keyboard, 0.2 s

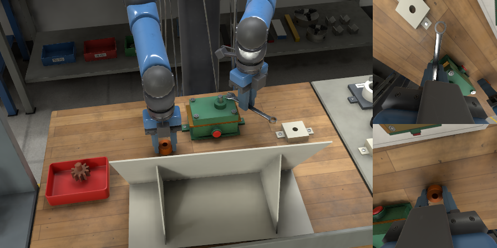R -92 824 762, 0 100 0, -99 0 -13, 37. L 135 752 848, 1 100 1, -76 1 -65, 15. Base. Camera 839, -3 70 72, 100 4 0

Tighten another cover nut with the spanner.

R> a1 r12 x10 L> d3 w4 q5 x14 B 0 0 -0.1
